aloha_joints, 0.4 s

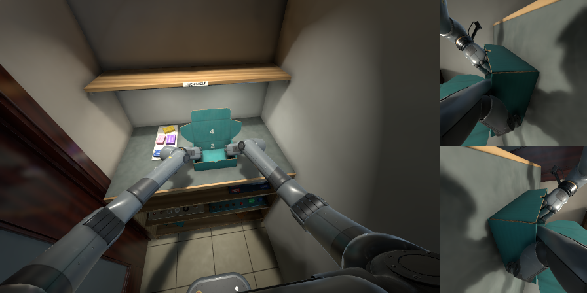R joints 32 20 -22 65 55 -42 -99, 736 -166 878, 72 -11 -68, 3 99 -13, 6, tips 16 36 123, 25 58 124, 6 58 124, -13 57 121. L joints 40 20 -43 63 55 -31 -80, 734 63 878, 71 7 -70, -2 100 7, 6, tips 18 -36 123, 25 -58 124, 6 -58 124, -14 -59 121. Torso joints 766. Base. Camera 133 -11 1524, 71 -9 -70, -13 -99 0
[0.691, 0.354, -0.743, 1.104, 0.955, -0.532, -1.389, 0.06, 0.018, -0.036, 0.123, 0.025, -0.058, 0.124, 0.006, -0.058, 0.124, -0.014, -0.059, 0.121, 0.565, 0.351, -0.390, 1.140, 0.961, -0.735, -1.731, 0.06, 0.016, 0.036, 0.123, 0.025, 0.058, 0.124, 0.006, 0.058, 0.124, -0.013, 0.057, 0.121, 0.766, 0.000, 0.000, 0.000]

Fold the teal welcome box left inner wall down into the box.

[0.683, 0.359, -0.741, 1.121, 0.944, -0.531, -1.383, 0.10, 0.018, -0.034, 0.123, 0.025, -0.061, 0.124, 0.006, -0.060, 0.124, -0.014, -0.063, 0.121, 0.560, 0.352, -0.391, 1.151, 0.953, -0.737, -1.721, 0.11, 0.016, 0.033, 0.123, 0.025, 0.060, 0.124, 0.006, 0.061, 0.124, -0.013, 0.060, 0.121, 0.766, 0.000, 0.000, 0.000]
